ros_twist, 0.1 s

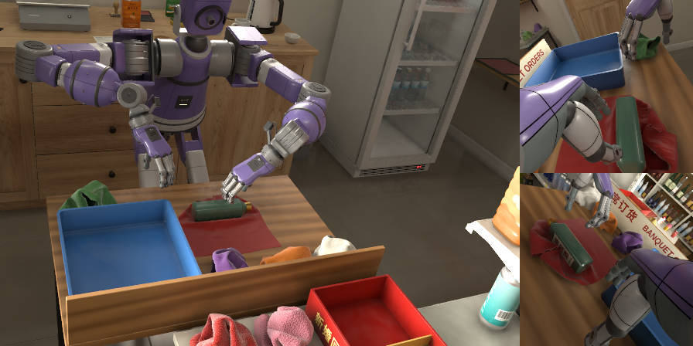R 460 -192 113, 0 1 -100, 91 42 1, 85, tips 15 -3 124, 21 96 125, 4 97 125, -13 98 122. L 564 3 104, -27 -9 -96, -32 95 0, 50, tips 15 -14 125, 21 -79 126, 4 -79 126, -12 -80 122. Base. Camera 1686 -533 927, -75 40 -52, 38 91 16

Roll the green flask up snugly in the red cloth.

right_twist: {linear: {x: 0.000, y: 0.000, z: 0.000}, angular: {x: 0.00, y: 0.00, z: 0.00}}
right_gripper: {position: 0.085}
right_thumb: {thumb_x: 0.000, thumb_y: 0.000, thumb_z: 0.000}
right_index: {index_x: 0.000, index_y: 0.000, index_z: 0.000}
right_middle: {middle_x: 0.000, middle_y: 0.000, middle_z: 0.000}
right_ring: {ring_x: 0.000, ring_y: 0.000, ring_z: 0.000}
left_twist: {linear: {x: -0.035, y: 0.068, z: 0.053}, angular: {x: 0.06, y: -0.30, z: 0.51}}
left_gripper: {position: 0.050}
left_thumb: {thumb_x: 0.000, thumb_y: 0.000, thumb_z: 0.000}
left_index: {index_x: 0.000, index_y: 0.000, index_z: 0.000}
left_middle: {middle_x: 0.000, middle_y: 0.000, middle_z: 0.000}
left_ring: {ring_x: 0.000, ring_y: 0.000, ring_z: 0.000}
cmd_vel: {linear: {x: 0.000, y: 0.000}, angular: {z: 0.00}}
